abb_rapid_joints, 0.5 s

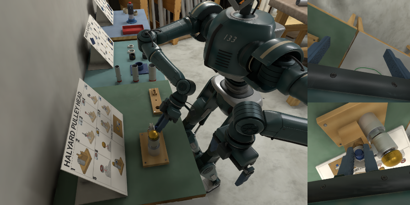R joints 84 -2 -105 102 -136 83 -51, 419 109 109, 59 10 -80, 19 94 27, 20. L joints 89 93 -81 127 -85 96 -143, 311 389 211, 0 0 -100, -5 100 0, 110. Torso joints 409. Base. Camera 604 586 746, -24 -68 -69, -94 35 -2
T_ROB_R: MoveAbsJ [84.2,-2.2,-105.2,101.9,-136.1,83.1,-50.9], vmax, fine, tool0;
T_ROB_R: g_MoveTo 19.7;
T_ROB_L: MoveAbsJ [88.5,93.1,-81.0,126.9,-85.1,96.1,-143.2], vmax, fine, tool0;
T_ROB_L: g_MoveTo 110.0;
Set_torso [408.7];
Set_base [0.0,0.0,0.0];

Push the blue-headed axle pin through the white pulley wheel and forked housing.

T_ROB_R: MoveAbsJ [84.4,-2.5,-104.9,103.4,-135.8,84.3,-49.9], vmax, fine, tool0;
T_ROB_R: g_MoveTo 30.5;
Set_base [-0.1,0.1,0.0];
